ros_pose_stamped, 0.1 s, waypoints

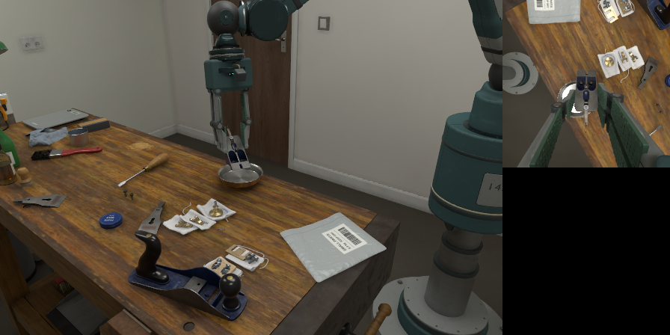R 331 -827 145, 19 6 -98, 46 -89 3, 49. Camera 1248 -684 526, -89 -9 -45, -9 100 -2
pose: {position: {x: 0.3313, y: -0.8273, z: 0.1453}, orientation: {x: -0.967, y: -0.235, z: -0.099, w: 0.006}}
gripper: {position: 0.0490}

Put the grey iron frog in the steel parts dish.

pose: {position: {x: 0.2881, y: -0.8259, z: 0.1323}, orientation: {x: -0.978, y: -0.183, z: -0.104, w: 0.014}}
gripper: {position: 0.0393}
